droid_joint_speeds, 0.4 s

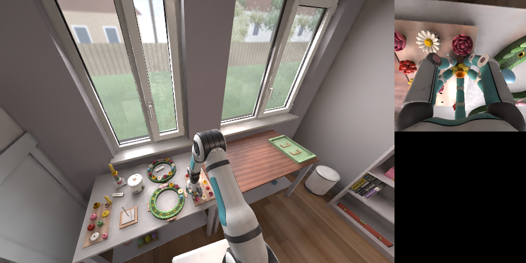R joints -5 52 106 1 22 -42, 548 43 40, 0 0 -100, 69 72 0, 33, tips 0 -26 147, 24 -8 147, 14 20 147, -14 19 147, -23 -7 147. Torso joints 702. Camera 28 164 965, 79 -22 -58, -26 -96 0

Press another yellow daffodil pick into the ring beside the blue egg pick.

[-0.04, -0.25, 0.13, 0.00, 0.13, 0.04, 0.91, 0.000, 0.055, -0.033, -0.067, 0.023, -0.047, -0.043, -0.058, -0.049, 0.038, -0.055, -0.047, 0.065, 0.019, -0.047, 0.000]
